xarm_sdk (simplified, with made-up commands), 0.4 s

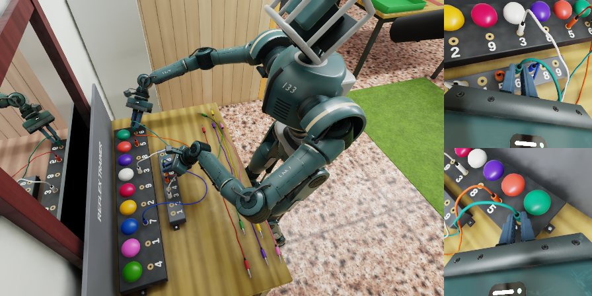R 644 -318 82, 43 57 -70, 79 -61 -1, 11. L 539 -28 82, 64 -31 -70, -43 -90 1, 12. Base. Camera 511 611 930, -20 -61 -76, -96 29 2
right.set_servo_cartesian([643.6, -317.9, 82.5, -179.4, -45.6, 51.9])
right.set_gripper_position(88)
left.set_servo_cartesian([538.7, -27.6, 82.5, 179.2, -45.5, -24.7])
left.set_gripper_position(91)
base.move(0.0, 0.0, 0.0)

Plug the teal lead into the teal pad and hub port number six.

right.set_servo_cartesian([643.4, -317.9, 76.9, -179.7, -45.7, 51.9])
right.set_gripper_position(2)
left.set_servo_cartesian([536.6, -25.6, 64.6, 179.3, -45.2, -24.7])
left.set_gripper_position(0)
base.move(-0.2, 0.1, 0.0)
